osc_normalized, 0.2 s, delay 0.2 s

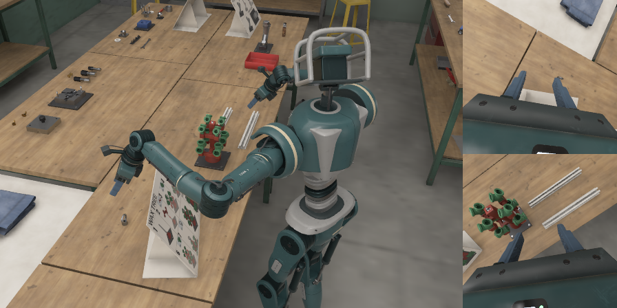R 488 -136 284, 56 11 -82, 19 -98 -1, 69. L 342 645 335, 34 37 -86, 75 -66 1, 54. Base. Camera -715 1111 1283, 59 -54 -60, -67 -74 1

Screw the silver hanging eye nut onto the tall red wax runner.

[0.000, 0.000, 0.000, 0.000, 0.000, 0.000, -0.25, 0.000, 0.000, 0.000, 0.000, 0.000, 0.000, 0.01, -0.040, 0.151, -0.146]
